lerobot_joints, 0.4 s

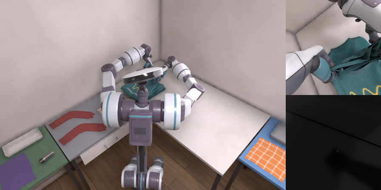R joints 96 27 -57 67 138 -108 -85, 699 -70 144, -46 40 -79, -58 54 61, 0, tips 20 43 153, 32 62 155, 6 63 155. L joints 118 19 -82 65 84 -96 3, 838 62 137, -45 42 -79, -59 53 61, 1, tips 20 -40 154, 29 -60 154, 5 -61 154. Torso joints 370. Base. Camera -788 -133 1292, 74 10 -66, 9 -99 -5
{"right_j1.pos": 96.3, "right_j2.pos": 27.4, "right_j3.pos": -57.2, "right_j4.pos": 67.1, "right_j5.pos": 137.6, "right_j6.pos": -108.5, "right_j7.pos": -85.3, "right_grip.pos": 0, "right_thumb_x.pos": 19.8, "right_thumb_y.pos": 43.5, "right_thumb_z.pos": 153.2, "right_index_x.pos": 32.4, "right_index_y.pos": 61.7, "right_index_z.pos": 154.8, "right_middle_x.pos": 6.1, "right_middle_y.pos": 63.5, "right_middle_z.pos": 155.1, "left_j1.pos": 118.3, "left_j2.pos": 19.0, "left_j3.pos": -81.8, "left_j4.pos": 64.6, "left_j5.pos": 83.7, "left_j6.pos": -95.6, "left_j7.pos": 2.6, "left_grip.pos": 1, "left_thumb_x.pos": 19.9, "left_thumb_y.pos": -39.6, "left_thumb_z.pos": 153.8, "left_index_x.pos": 29.5, "left_index_y.pos": -60.3, "left_index_z.pos": 154.1, "left_middle_x.pos": 5.1, "left_middle_y.pos": -61.0, "left_middle_z.pos": 153.9, "t1.pos": 369.7, "forward.pos": 0.0, "left.pos": 0.0, "turn_left.pos": 0.0}

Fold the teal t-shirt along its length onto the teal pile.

{"right_j1.pos": 96.1, "right_j2.pos": 26.8, "right_j3.pos": -57.1, "right_j4.pos": 64.6, "right_j5.pos": 137.3, "right_j6.pos": -109.8, "right_j7.pos": -86.6, "right_grip.pos": 0, "right_thumb_x.pos": 24.3, "right_thumb_y.pos": 70.5, "right_thumb_z.pos": 143.4, "right_index_x.pos": 28.9, "right_index_y.pos": 44.1, "right_index_z.pos": 147.2, "right_middle_x.pos": 6.1, "right_middle_y.pos": 54.0, "right_middle_z.pos": 150.3, "left_j1.pos": 117.9, "left_j2.pos": 17.3, "left_j3.pos": -82.0, "left_j4.pos": 61.6, "left_j5.pos": 83.4, "left_j6.pos": -95.5, "left_j7.pos": 1.4, "left_grip.pos": 0, "left_thumb_x.pos": 24.2, "left_thumb_y.pos": -69.4, "left_thumb_z.pos": 143.3, "left_index_x.pos": 28.6, "left_index_y.pos": -43.2, "left_index_z.pos": 146.6, "left_middle_x.pos": 6.6, "left_middle_y.pos": -53.6, "left_middle_z.pos": 150.0, "t1.pos": 369.7, "forward.pos": 0.1, "left.pos": 0.0, "turn_left.pos": 0.0}
